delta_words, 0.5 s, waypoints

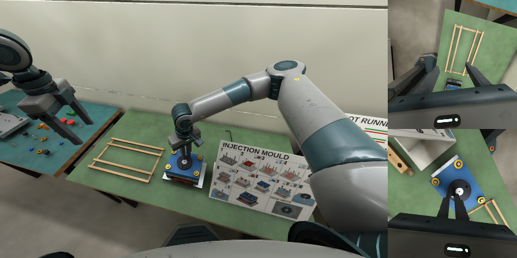R -37 556 328, 0 100 0, -85 0 -53, 15. L -395 349 305, 0 100 0, -14 0 99, 84. Base. Camera 1546, 0 74 67, 100 0 0

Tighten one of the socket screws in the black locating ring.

R right 0 ccw 56 close 12 L right 0 tipaway 0 B500500500
